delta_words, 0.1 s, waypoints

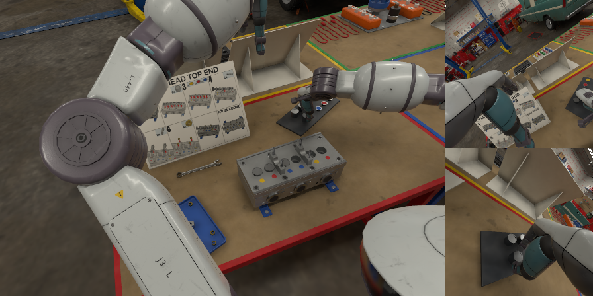R 280 707 806, 15 99 1, -9 0 100, 11, tips 21 36 152, 23 81 154, 9 54 88. L 44 314 688, 0 100 0, 33 0 -95, 119, tips 22 14 152, 30 -130 154, 6 -130 154. Base. Camera 752, -7 73 68, 100 9 0

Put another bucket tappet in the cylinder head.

R left 7 up 34 near 15 close 11t502520494i503480494m500500495 L right 0 B500500500
